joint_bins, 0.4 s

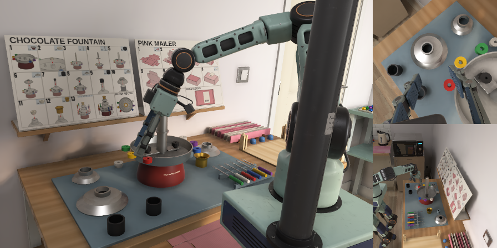R joints 43 53 85 122 -57 44 -5, 432 246 1025, 11 40 -91, 97 -26 0, 63. Torso joints 403. Base. Camera -390 497 1358, 86 -42 -29, -42 -90 5

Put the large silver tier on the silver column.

73 146 90 108 100 107 142 116 128 128 128 128
